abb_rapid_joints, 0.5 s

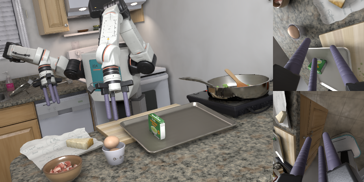R joints 140 57 57 131 87 68 35, 505 -125 122, 32 30 -90, 28 -94 -22, 40. L joints 149 -9 -11 94 20 -40 128, 720 300 109, 37 16 -91, -73 -55 -40, 66. Torso joints 667. Camera 1677 731 424, -92 -33 -21, -31 94 -13
T_ROB_R: MoveAbsJ [140.4,56.8,56.9,130.6,87.1,68.4,35.4], vmax, fine, tool0;
T_ROB_R: g_MoveTo 39.6;
T_ROB_L: MoveAbsJ [149.2,-9.5,-11.3,93.6,19.7,-40.2,127.5], vmax, fine, tool0;
T_ROB_L: g_MoveTo 65.8;
Set_torso [666.9];

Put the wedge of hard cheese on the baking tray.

T_ROB_L: MoveAbsJ [144.9,-5.6,-2.8,85.2,16.3,-50.5,119.5], vmax, fine, tool0;
T_ROB_L: g_MoveTo 73.8;
